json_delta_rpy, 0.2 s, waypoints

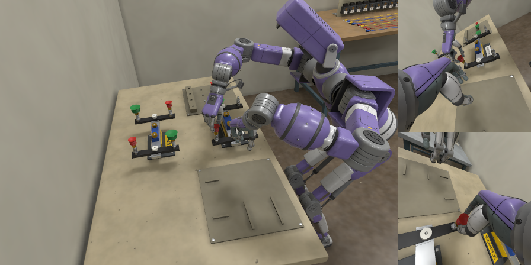R 578 62 144, 0 0 -100, 64 77 0, 14, tips 16 26 124, 15 66 126, 7 45 63, -11 43 56. L 506 247 196, 0 0 -100, -38 93 0, 42, tips 15 -18 124, 24 -75 126, 6 -75 125, -10 -40 66. Base. Camera 706 982 825, -5 -80 -60, -99 13 -9

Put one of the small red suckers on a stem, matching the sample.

{"right": {"position": {"x": 0.0, "y": 0.0, "z": -0.1}, "grip": 0.20, "thumb": {"thumb_x": 0.3, "thumb_y": -3.5, "thumb_z": 0.2}, "index": {"index_x": 0.0, "index_y": 3.4, "index_z": 0.1}, "middle": {"middle_x": 0.0, "middle_y": 0.1, "middle_z": 0.0}, "ring": {"ring_x": 0.0, "ring_y": 0.0, "ring_z": -0.1}}, "left": {"grip": 0.43, "thumb": {"thumb_x": -0.1, "thumb_y": -0.2, "thumb_z": 0.0}, "index": {"index_x": 0.0, "index_y": 0.1, "index_z": 0.0}, "middle": {"middle_x": 0.0, "middle_y": 0.3, "middle_z": 0.0}, "ring": {"ring_x": 0.0, "ring_y": 0.2, "ring_z": 0.0}}, "base": {"forward": -0.2, "left": 0.1, "turn_left": 0.0}}
